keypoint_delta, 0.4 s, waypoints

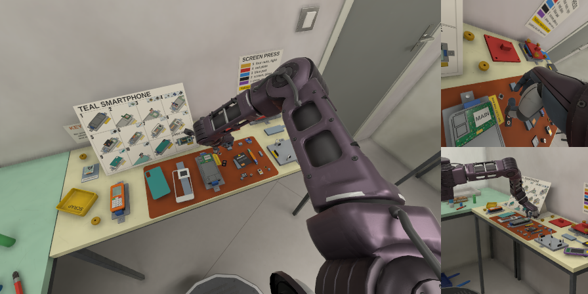R -1 539 463, 0 100 0, 54 0 84, 8, tips 15 24 90, 15 54 91, 5 36 62, -9 34 55, -18 33 50. Base. Head -20 49. Camera 581, 0 75 66, 100 0 0

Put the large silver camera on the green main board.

R507506505504500503495500498t500500500i499500500m500500499r500500501l500500501 B500500500
